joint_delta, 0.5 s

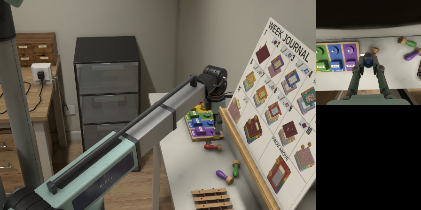R joints -57 98 155 155 -7 -90 41, 502 650 958, 16 4 -99, 27 -96 0, 21. Torso joints 588. Base. Camera 401 -551 1788, -10 84 -53, 99 14 3

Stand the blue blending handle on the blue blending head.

R444495549549494500556492 B500500500
